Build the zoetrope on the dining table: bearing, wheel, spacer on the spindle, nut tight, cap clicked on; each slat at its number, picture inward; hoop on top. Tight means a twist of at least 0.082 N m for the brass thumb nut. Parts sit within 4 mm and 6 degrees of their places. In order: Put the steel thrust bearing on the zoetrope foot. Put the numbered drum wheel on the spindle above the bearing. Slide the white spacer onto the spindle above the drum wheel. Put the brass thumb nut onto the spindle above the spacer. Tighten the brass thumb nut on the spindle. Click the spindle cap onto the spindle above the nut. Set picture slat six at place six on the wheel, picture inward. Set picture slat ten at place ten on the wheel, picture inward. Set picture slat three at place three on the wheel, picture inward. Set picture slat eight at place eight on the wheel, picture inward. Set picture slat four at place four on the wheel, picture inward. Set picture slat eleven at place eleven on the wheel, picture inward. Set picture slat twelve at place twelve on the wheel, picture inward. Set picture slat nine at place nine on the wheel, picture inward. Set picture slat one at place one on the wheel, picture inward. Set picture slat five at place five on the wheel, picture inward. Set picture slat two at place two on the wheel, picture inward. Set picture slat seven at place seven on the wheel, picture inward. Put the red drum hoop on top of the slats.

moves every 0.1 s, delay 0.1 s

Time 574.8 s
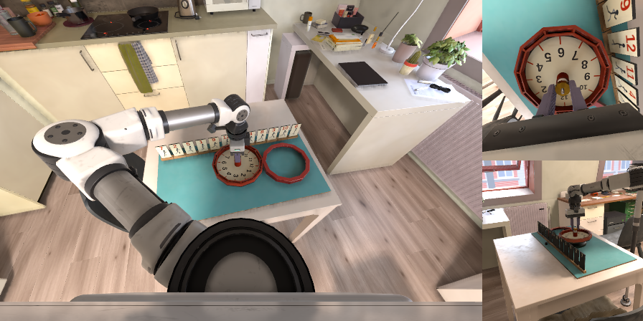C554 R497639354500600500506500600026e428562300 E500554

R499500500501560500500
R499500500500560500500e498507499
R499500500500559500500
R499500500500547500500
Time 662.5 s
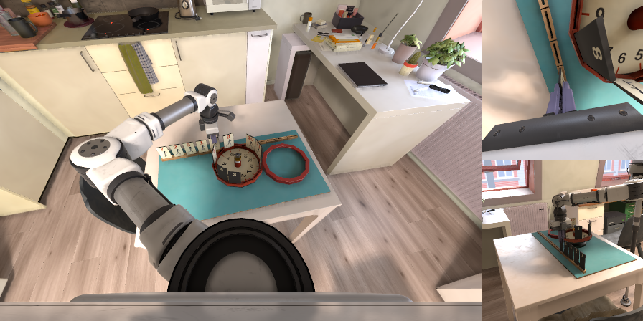C554 R471647382500600500521500402002e429576304 E500554

R501479499
R502460499
R505444499500502500500
R512435499500504500500
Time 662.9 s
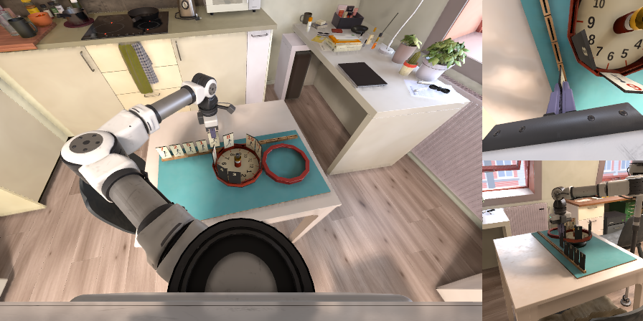C554 R472635382500600500521500402002e429572303 E500554

R520434498499506500500
R533441496499510500500e513474510
R543453494500513500500
R546471493500514500500
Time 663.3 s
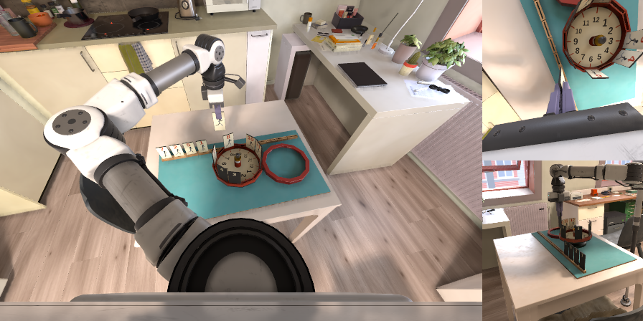C554 R482609381500600500509500400002e432558305 E500554

R542488494500513500500
R532509496500510500500
R520528497500507500500
R510546499
